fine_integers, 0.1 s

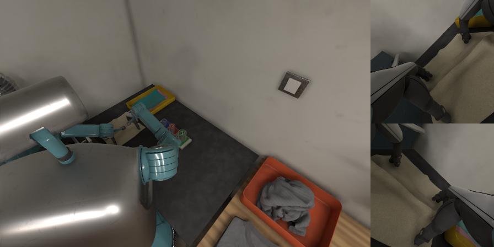R 590 -50 14, 0 0 -100, 80 59 0, 96, tips 15 -8 124, 21 105 124, 4 111 125. L 486 88 14, 2 1 -100, -81 -58 -2, 96, tips 15 10 124, 21 -104 125, 4 -101 125. Base. Camera -204 -274 903, 64 -10 -76, -15 -99 1
58967,-5030,1372,14145,28034,11,9600,1476,-757,12439,2133,10470,12436,392,11111,12455,48617,8773,1363,-27758,14312,-235,9600,1537,1050,12357,2122,-10426,12473,371,-10111,12528,0,0,0

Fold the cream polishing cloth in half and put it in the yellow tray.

58688,-5322,872,14140,28009,79,9600,1476,-1457,12239,2131,10594,12451,392,10711,12555,48300,8698,963,-27766,14346,-159,9600,1466,1217,12301,2117,-10679,12327,471,-11011,12428,2,-1,-3
